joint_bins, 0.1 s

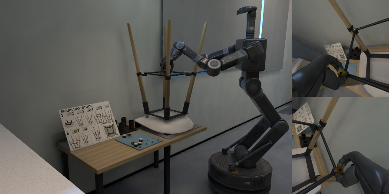R joints 67 16 -36 68 26 -87 26, 664 -177 1047, 0 -3 -100, 100 -4 0, 21, tips 15 31 123, 23 67 125, 6 68 125, -10 40 63, -21 40 57. L joints 65 18 -39 78 27 -92 33, 631 167 1046, -2 4 -100, -100 -7 1, 21, tips 16 -31 124, 23 -67 125, 5 -66 124, -10 -40 62, -21 -39 55. Torso joints 344. Base. Camera 554 2115 1266, 12 -97 -21, -99 -13 0

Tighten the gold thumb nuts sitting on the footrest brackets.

131 121 125 120 113 117 155 16 127 124 130 128 130 129 128 130 129 128 128 128 128 128 127 129 130 131 120 149 135 94 17 128 132 130 128 125 129 128 126 129 128 128 128 128 128 128 128 128 128 128
